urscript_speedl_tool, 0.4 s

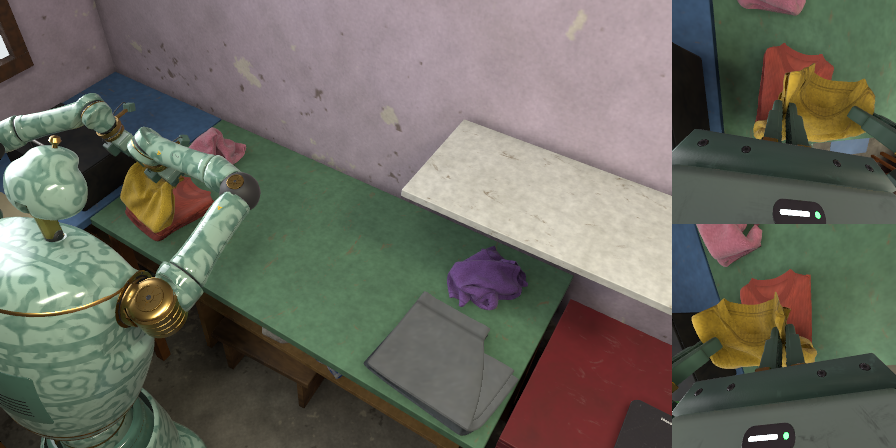R -456 1127 1255, 4 91 41, 79 22 -57, 7. L -557 1124 1333, 36 92 14, 70 -17 -69, 7. Base. Camera 1296, 0 72 69, 100 0 0

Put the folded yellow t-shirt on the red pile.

speedl(in_tool([0.021, 0.021, 0.083, 0.01, -0.11, 0.03]), a=5) # right
rq_move(238) # right
speedl(in_tool([0.022, -0.015, 0.085, 0.01, -0.12, -0.02]), a=5) # left
rq_move(238) # left
set_base([0.000, 0.000, 0.000])
